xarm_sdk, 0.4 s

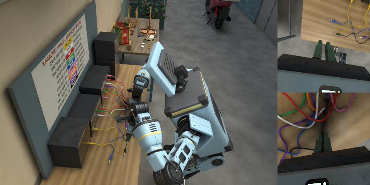R 435 -203 794, 16 -8 -98, -48 -88 0, 3. L 405 326 1058, 23 0 -97, 1 -100 0, 12. Base. Camera 312 1086 1934, 5 -80 -60, -99 -10 4
right.set_servo_cartesian([435.3, -202.7, 793.8, -179.7, -10.2, -28.9])
right.set_gripper_position(23)
left.set_servo_cartesian([405.4, 325.6, 1058.2, -180.0, -13.6, 0.3])
left.set_gripper_position(89)
base.move(0.0, 0.0, 0.0)

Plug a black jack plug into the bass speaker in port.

right.set_servo_cartesian([396.6, -165.6, 796.4, -179.7, -9.9, -37.7])
right.set_gripper_position(0)
left.set_servo_cartesian([405.6, 325.9, 1057.9, -180.0, -13.6, 0.3])
base.move(0.2, 0.0, 0.0)
